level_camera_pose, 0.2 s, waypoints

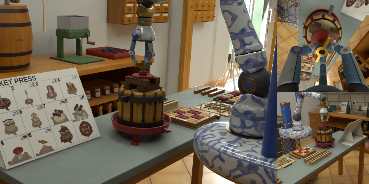R 28 269 1495, 0 100 0, -61 -1 79, 25, tips 0 -21 146, 16 8 146, -19 12 145. Base. Camera 572, 1 25 97, 100 -4 0
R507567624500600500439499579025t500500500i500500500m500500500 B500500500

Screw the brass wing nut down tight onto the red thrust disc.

R507567624499600501516499599010t500532480i468480473m532474471
